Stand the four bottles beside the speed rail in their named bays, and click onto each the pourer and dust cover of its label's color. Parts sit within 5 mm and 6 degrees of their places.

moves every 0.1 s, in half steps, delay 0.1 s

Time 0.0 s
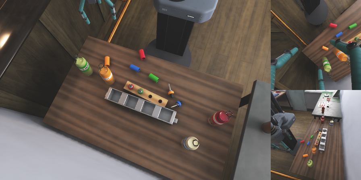C572 R446675398500600500593500463128e491576429

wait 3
R500498500e505512504
Re507520504
Re509524505
Re509524505
Re509530505
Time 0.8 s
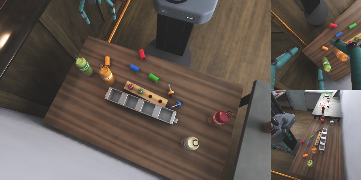C572 R446675398500600500593500463128e493581430

Re509534505
Re507536504
Re507538504
Re505540504
Re503542503
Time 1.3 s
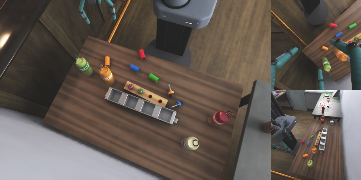C572 R446675398500600499593500463128e495591431

Re504542501
Re502542501
Re500542500
Re499542498
Re499542498
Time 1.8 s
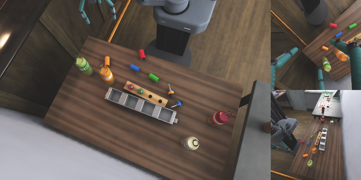C572 R446675398500600499593500463128e496602431

Re497542497
Re495538496
R500502500e495532496
Re495526496
Re497520497
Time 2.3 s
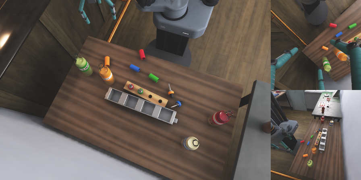C572 R446675398500600500593500463128e495612431

R500502500
Re499508498
hold
hold
hold
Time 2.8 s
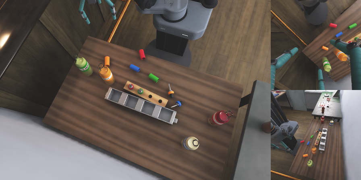C572 R446675398500600500593500463128e495614430

hold
R499504489496500499460
R497508474490502499460
R496516453480502498460
R496522432471500498460
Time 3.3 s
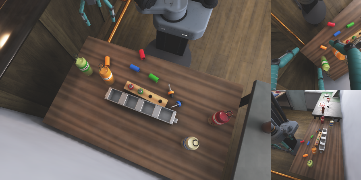C572 R446677391501599490593495463109e494614430

R492530410462502495460
R492534391454502494460
R490534384449502495461
R491532386451502495500
R491526401456502495500
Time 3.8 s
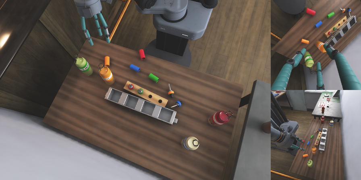C572 R444685365506589455591477467068e490614428

R493520420463502497500
R496514446475504499500
R497508468484502499500
R499504483
hold
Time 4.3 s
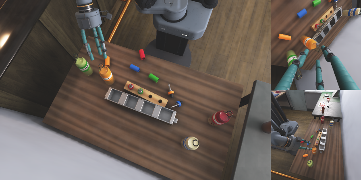C572 R443689352508578438590468471056e486615426

hold
hold
hold
R499508496
R501514490
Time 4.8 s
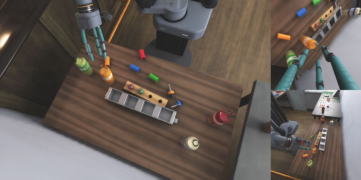C572 R443689351507578438590468471056e486615426

R504524480
R506532475
R506536473
R503532476
R501522482
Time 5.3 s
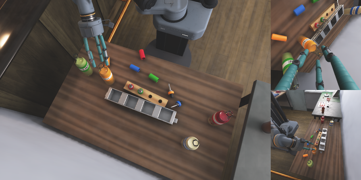C572 R444697345508578438590468471056e483616421

R502514488499502502460
R502508494499502502460
R501504498500500500460
R498500499500500500460
R498500499500500500460
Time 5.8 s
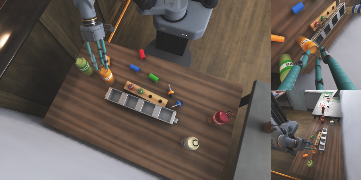C572 R444699344507578438590469471034e482616420

R500500500500500500466
hold
hold
R500496500
R502488499
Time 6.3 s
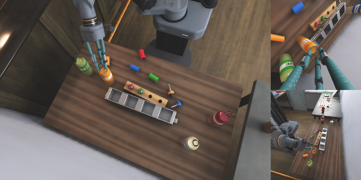C572 R444699344507578438590469471033e482616420

R506476495
R511464493498498499500
R516450488
R524438484498496501500
R534428477499496502500
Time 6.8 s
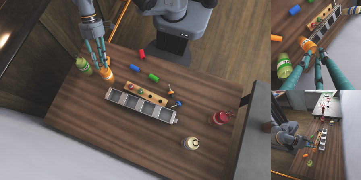C572 R447689341508578438591469472032e487615421

R540422471500494500500
R546420466498494499500
R549424463498494499500
R556436461498492501500
R562450456498492501500
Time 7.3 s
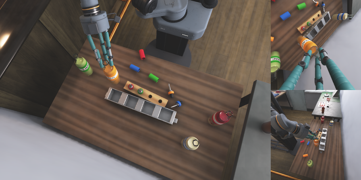C572 R460670332511579439592469477032e494614419

R565470451498492499500
R570486450498492499500
R577502446498492499500
R580516445498494499500
R580522443500494500500e511500476
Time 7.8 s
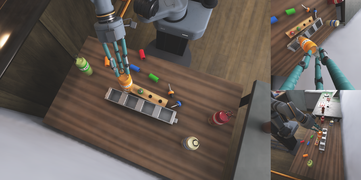C572 R479668318515578439594469483032e499614413

R580526443500492500500
R580526443499492498500
R583526442499492498500
R580526443500494500500
R580526445500494500500
